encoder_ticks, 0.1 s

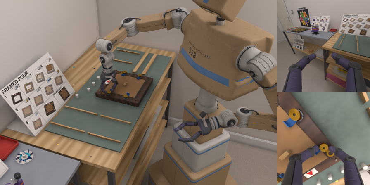R joints 70 45 -84 67 -77 -10 112, 420 -408 866, -1 -1 -100, 100 -2 0, 26, tips 0 -22 145, 0 21 146. L joints -22 41 -49 131 38 -17 98, 331 180 969, 90 -33 -27, -35 -94 0, 42, tips 0 30 146, 0 -29 147. Torso joints 584. Base. Camera 968 905 1937, -40 -69 -61, -87 50 1
2849,2557,1088,2812,1174,1934,3321,26,0,-22,145,0,21,146,1802,2512,1485,3542,2477,1860,3158,42,0,30,146,0,-29,147,584,0,0,2048

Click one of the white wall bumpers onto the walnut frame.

2904,2571,1026,2854,1175,1971,3361,29,0,-23,146,0,23,147,1802,2512,1485,3544,2478,1859,3157,42,0,30,146,0,-30,147,583,0,0,2048
